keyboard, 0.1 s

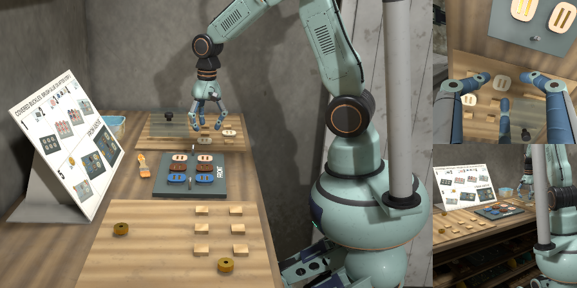R -22 452 1357, -1 100 0, -97 -1 24, 58, tips 0 -37 146, 32 19 146, -32 18 146. Base. Camera 539, 1 36 93, 100 -3 0

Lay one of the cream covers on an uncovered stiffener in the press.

> a1 f10 w10
